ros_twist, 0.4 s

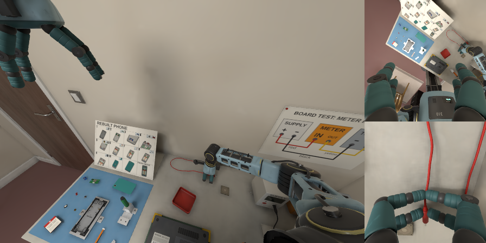R 444 -302 835, 0 0 -100, 83 -55 0, 0, tips 19 -5 108, 19 7 108, -19 11 107, -19 -10 107. L 472 121 1464, 0 0 -100, 0 -100 0, 112, tips 19 66 131, 19 -66 131, -19 -66 131, -19 66 131. Base. Camera 136 -31 1542, 75 -27 -61, -34 -94 0

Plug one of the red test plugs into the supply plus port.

right_twist: {linear: {x: -0.059, y: -0.009, z: 0.118}, angular: {x: 0.07, y: -0.02, z: 0.20}}
right_gripper: {position: 0.000}
right_thumb: {thumb_x: 0.000, thumb_y: 0.000, thumb_z: 0.000}
right_index: {index_x: 0.000, index_y: 0.000, index_z: 0.000}
right_middle: {middle_x: 0.000, middle_y: 0.000, middle_z: 0.000}
right_ring: {ring_x: 0.000, ring_y: 0.000, ring_z: 0.000}
left_twist: {linear: {x: 0.000, y: 0.000, z: 0.000}, angular: {x: 0.00, y: 0.00, z: 0.00}}
left_gripper: {position: 0.112}
left_thumb: {thumb_x: 0.000, thumb_y: 0.000, thumb_z: 0.000}
left_index: {index_x: 0.000, index_y: 0.000, index_z: 0.000}
left_middle: {middle_x: 0.000, middle_y: 0.000, middle_z: 0.000}
left_ring: {ring_x: 0.000, ring_y: 0.000, ring_z: 0.000}
cmd_vel: {linear: {x: 0.000, y: 0.000}, angular: {z: 0.000}}
